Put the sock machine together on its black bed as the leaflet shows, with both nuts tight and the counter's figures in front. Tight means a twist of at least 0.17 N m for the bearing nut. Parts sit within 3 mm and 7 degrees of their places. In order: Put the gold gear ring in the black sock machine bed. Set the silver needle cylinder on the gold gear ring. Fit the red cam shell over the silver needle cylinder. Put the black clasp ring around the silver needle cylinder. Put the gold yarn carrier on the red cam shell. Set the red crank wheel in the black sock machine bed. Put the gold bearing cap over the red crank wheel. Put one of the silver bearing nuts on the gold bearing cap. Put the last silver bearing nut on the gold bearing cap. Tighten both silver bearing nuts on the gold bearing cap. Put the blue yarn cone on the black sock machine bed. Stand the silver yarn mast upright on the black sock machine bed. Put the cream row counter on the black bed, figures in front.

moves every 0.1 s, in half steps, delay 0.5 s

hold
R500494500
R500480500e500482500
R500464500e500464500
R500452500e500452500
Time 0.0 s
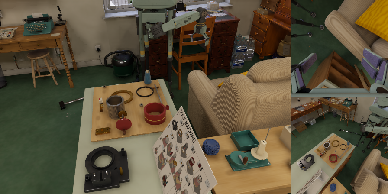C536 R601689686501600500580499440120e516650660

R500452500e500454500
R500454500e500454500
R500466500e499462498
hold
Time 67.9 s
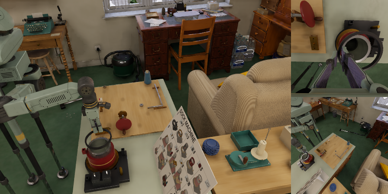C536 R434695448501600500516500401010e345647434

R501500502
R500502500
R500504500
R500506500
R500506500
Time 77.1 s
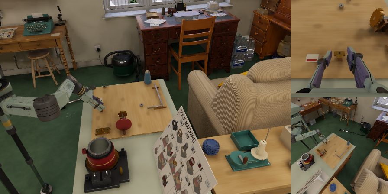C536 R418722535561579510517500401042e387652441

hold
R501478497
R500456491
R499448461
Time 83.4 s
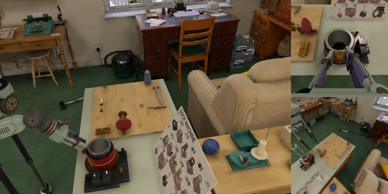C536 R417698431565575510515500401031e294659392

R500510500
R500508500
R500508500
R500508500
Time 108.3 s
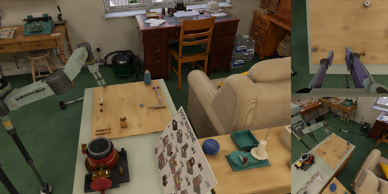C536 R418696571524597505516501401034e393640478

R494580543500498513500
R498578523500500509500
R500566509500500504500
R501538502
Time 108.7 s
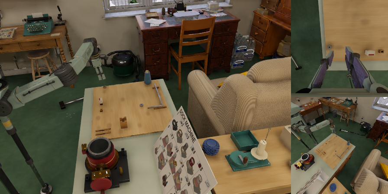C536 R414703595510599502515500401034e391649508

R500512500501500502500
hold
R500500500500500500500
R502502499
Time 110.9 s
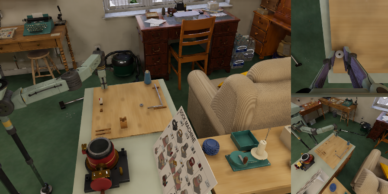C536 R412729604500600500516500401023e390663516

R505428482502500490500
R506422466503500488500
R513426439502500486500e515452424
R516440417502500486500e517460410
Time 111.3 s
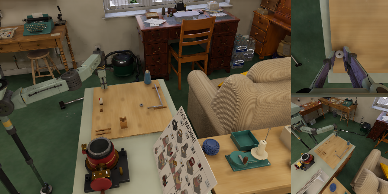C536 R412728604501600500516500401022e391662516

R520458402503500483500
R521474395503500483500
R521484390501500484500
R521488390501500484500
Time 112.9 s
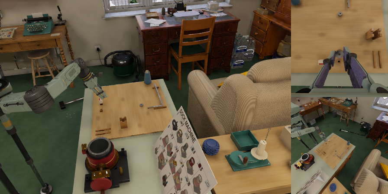C536 R427700529546588509516502401022e379639435

R521488390497500504500
R519488391497500508500
R519488391497502512500
R517490392497502517500
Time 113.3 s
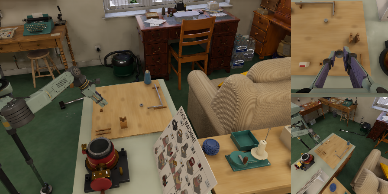C536 R431698506552585511517502401022e364642416

R517490392495500518500
R519488391495500518500
R519488391495500518500
R518488394495500518500
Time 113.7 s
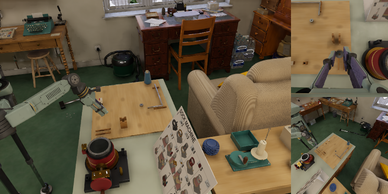C536 R435695483548587509516502401022e351645405

R518490389495500518500
R518488389495502518500
R519488391495502518500
R519488391495500518500
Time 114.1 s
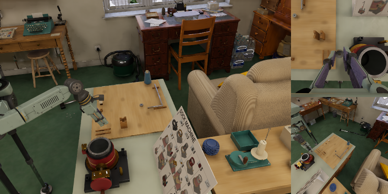C536 R439693460535593507516501401022e345646402

R518492389495500518500
R519500391494500516500
R517518397494500516500
R515540411494500516500
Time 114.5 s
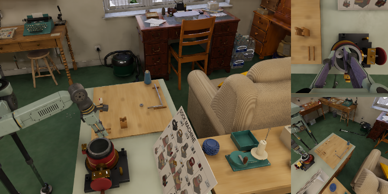C536 R442691437523597505516501401022e345646402

R513560434494500516500
R509572458495500513500
R504568480
R502552495496500502500
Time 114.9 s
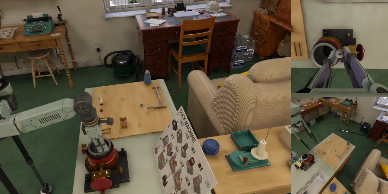C536 R446691414510599503516501401022e351647405

R500528500
hold
R500502500
hold
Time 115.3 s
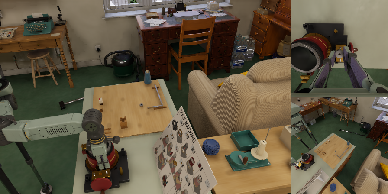C536 R448704404501600501516501401022e357653408

hold
R500502500
hold
R500506500
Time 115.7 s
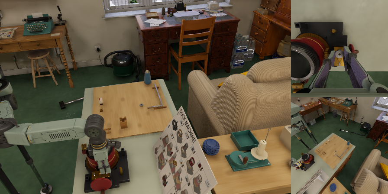C536 R448708404501600500516500401022e357654407

R500508500
R500510500
R500510500
R500510500
R500510500
R500510500
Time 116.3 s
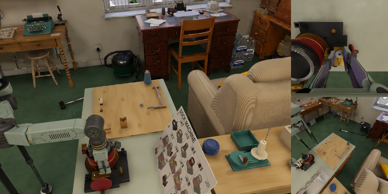C536 R448709404501600500516500401022e357655407

R500510500
hold
R500500500
hold
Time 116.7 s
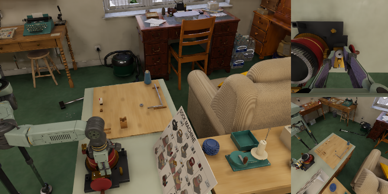C536 R448711404501600500516500401022e357656407

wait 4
R500500500500500500515
R500500500500500500507
hold
hold
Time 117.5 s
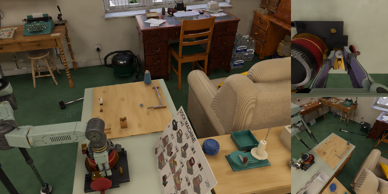C536 R448712404501600500516500401022e357656406

hold
hold
R500474500500500500504
R499450507
R497436530
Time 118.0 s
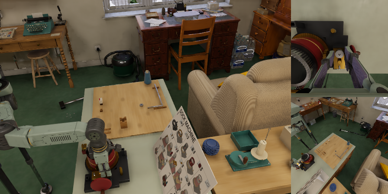C536 R448712404501600500516500401030e357656406

R492442557
R489454580
R486466595
R485480604
R488486605
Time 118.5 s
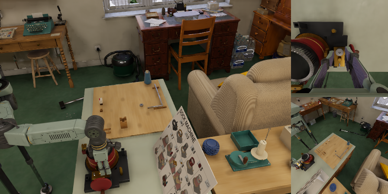C536 R448706405501600500516500401034e357652407

R488488605
R486488606
R486488606
R486488606
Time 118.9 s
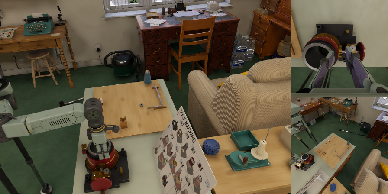C536 R445697423501600499516499401034e356647408

R485494604
R487506599
R488528587
R491548569
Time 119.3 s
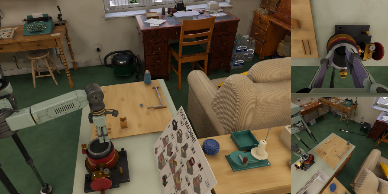C536 R443695442501600499516499401034e358644411

R494556543
R497554521503500501500
R499534507
hold
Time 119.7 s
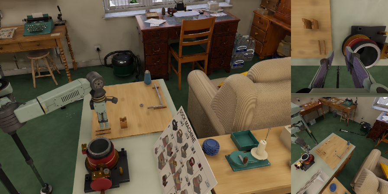C536 R440694466501600499516499401034e365642417

R500500500500500500500
hold
hold
B504504500
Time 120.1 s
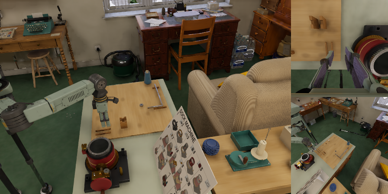C536 R439705474500600500516500401034e368646418

B511510500
B520517500
B528524500
B534530500
B539534500
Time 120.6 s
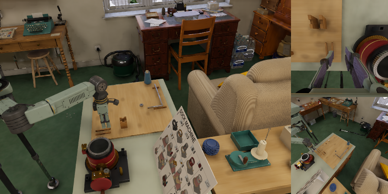C536 R439706474500600500516500401034e368646418

R500500500 B544538500
B547541500
B547542500
B547542500
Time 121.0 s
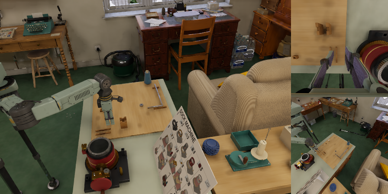C536 R445706482500600500516500401034e374646425

B544539500
B542537500
B538533500
B532528500
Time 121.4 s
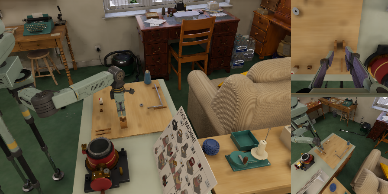C536 R459706500500600500516500401034e388646444

B524521500
B516514500
B508507500
hold
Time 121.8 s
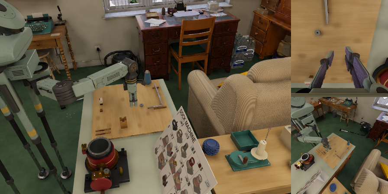C536 R475706520500600500516500401034e404646464

hold
hold
hold
R499504503
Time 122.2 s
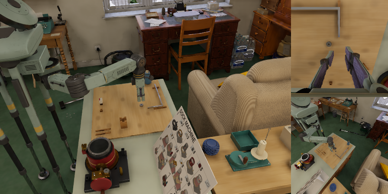C536 R484706532500600500516500401034e413646475

R499518516
R498536532
R496552544
R494558547
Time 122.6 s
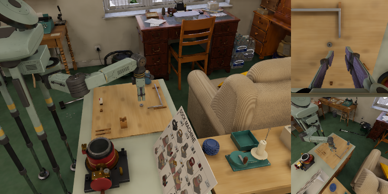C536 R485706532500600500516500401034e414646475

R494558538
R499550525
R499530512
hold
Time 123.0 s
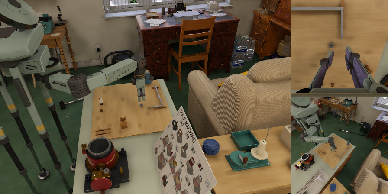C536 R484711536500600500516500401034e417649477

R500500500
hold
R500502500
R500514500
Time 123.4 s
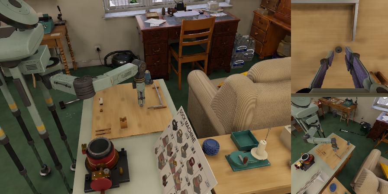C536 R484721543500600500516500401034e420653479

R500528500
R500532500
R500528500
R499516498
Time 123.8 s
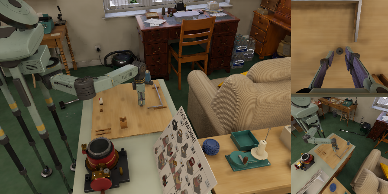C536 R484723544500600500516500401034e420653479

hold
hold
hold
hold
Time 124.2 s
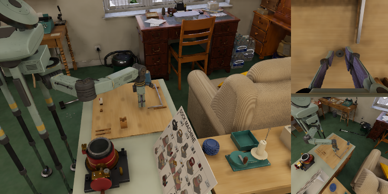C536 R484729544500600500516500401034e421656479

R500500500500500500466
hold
hold
hold
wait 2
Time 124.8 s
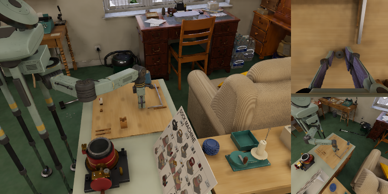C536 R483729543500600500516500401033e421656479

hold
hold
R499476498499502498500
R497450493496502495500
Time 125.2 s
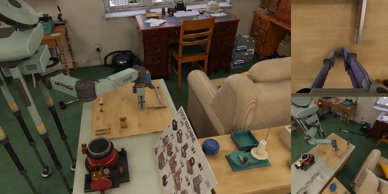C536 R483729543500600500516500401023e421656479

R492430475493500490500
R485426454489500485500
R477436429488500484500
R471450410487500482500
R468466400487500482500
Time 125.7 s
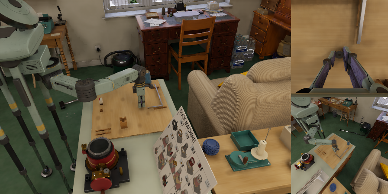C536 R483728543501600500516500401023e420656479

R466474392486500480500e404484442
R465478393486500480500e405518439
R464480391486500480500e400524443
R467480394486500480500e398510458
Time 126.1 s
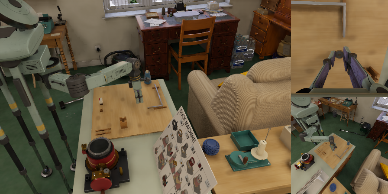C536 R480712532512599492515490402023e407643471

R466480392486500480500
R465480395486500480500
R464480391487500482500
R465480395492502488500
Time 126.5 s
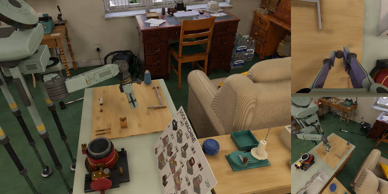C536 R472706510527595483513479403023e386644458

R465480395496502495500
R465480393500500500500
R463480394503500505500
R461480395508500512500
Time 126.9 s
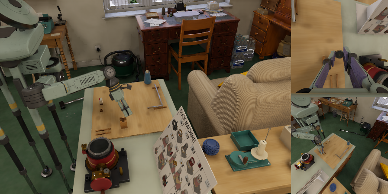C536 R465702487541587474509467406023e362645452

R462482396511500519500
R463482394512500521500
R464482395512502521500
R461480395512502521500
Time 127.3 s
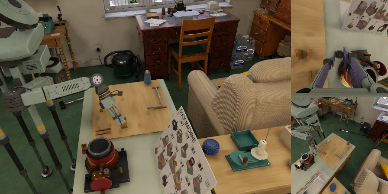C536 R457698465543586472508466406023e344647452

R462480396512500521500
R462484396512500521500
R463492394512500521500
R465514399512500521500
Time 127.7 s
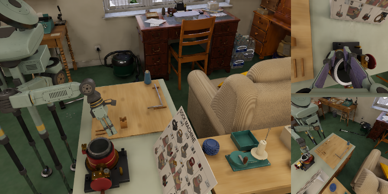C536 R449694442532592479512474404023e340648452

R468538409512500521500e556508496
R475560432509500520500
R485570459508500516500
R494568483
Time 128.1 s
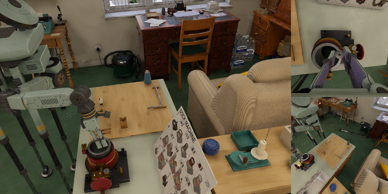C536 R441690420518598489514487402023e346647452

R499554494500500504500
R499530498
hold
hold
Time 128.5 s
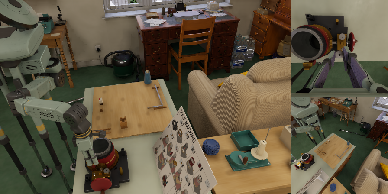C536 R435697404505600498516497401023e355649451

hold
R500502500
hold
R497506499
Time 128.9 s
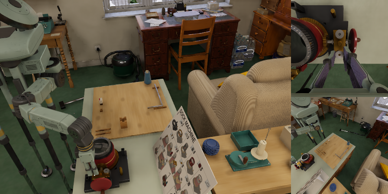C536 R434708402501600500516500401023e357654450

R497508499
R500510500
R500510500
R500510500
R500510500
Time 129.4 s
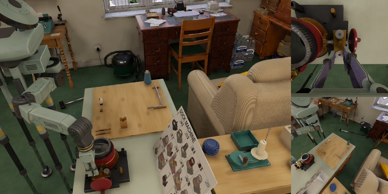C536 R434709402501600500516500401023e357654450

R500510500
R500510500
R500508500
hold
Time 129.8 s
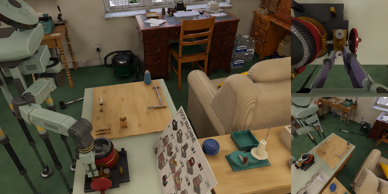C536 R434710402501600500516500401023e357655449

hold
R500502500503500501514
R500500500503500501507
R500500500500500500500
